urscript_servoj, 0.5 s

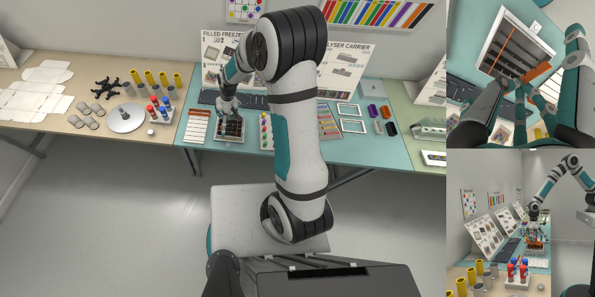R joints -15 36 107 2 35 -48, 560 144 107, 2 3 -100, 47 88 3, 2, tips 0 -8 146, 102 -33 138, 6 7 147, -6 7 147, -102 -33 138. Torso joints 779. Base. Camera 5 185 855, 45 -2 -89, -5 -100 0
servoj([-0.2683, 0.6280, 1.8703, 0.0377, 0.6168, -0.8463])
rq_move(252)
set_thumb([0.000, -0.008, 0.146])
set_index([0.102, -0.033, 0.138])
set_middle([0.006, 0.007, 0.147])
set_ring([-0.006, 0.007, 0.147])
set_little([-0.102, -0.033, 0.138])
set_torso([0.779])
set_base([0.000, 0.000, 0.0000])

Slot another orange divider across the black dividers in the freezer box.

servoj([-0.2000, 0.6305, 1.9367, 0.0635, 0.5588, -1.2576])
rq_move(255)
set_thumb([0.000, -0.005, 0.145])
set_middle([0.002, 0.003, 0.144])
set_ring([-0.003, 0.003, 0.144])
